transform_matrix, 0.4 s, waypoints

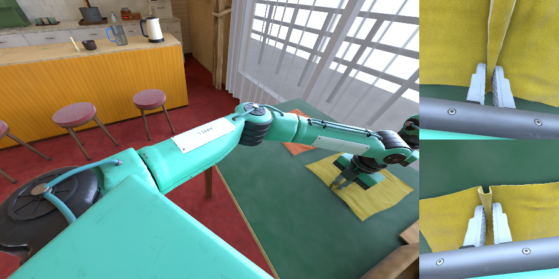R 791 -319 13, 0 0 -100, -54 -84 0, 10. L 612 -203 13, 0 0 -100, -54 -84 0, 10. Base. Camera 122 43 532, 58 39 -72, 55 -83 0
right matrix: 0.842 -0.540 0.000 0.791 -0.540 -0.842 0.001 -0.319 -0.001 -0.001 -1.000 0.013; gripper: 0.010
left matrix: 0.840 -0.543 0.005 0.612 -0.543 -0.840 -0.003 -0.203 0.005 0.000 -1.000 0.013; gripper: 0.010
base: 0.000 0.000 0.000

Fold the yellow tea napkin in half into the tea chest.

right matrix: 0.843 -0.537 0.005 0.791 -0.537 -0.843 -0.004 -0.319 0.007 0.001 -1.000 0.012; gripper: 0.006
left matrix: 0.841 -0.540 -0.003 0.612 -0.540 -0.841 0.000 -0.203 -0.002 0.002 -1.000 0.012; gripper: 0.005
base: 0.000 0.001 0.000
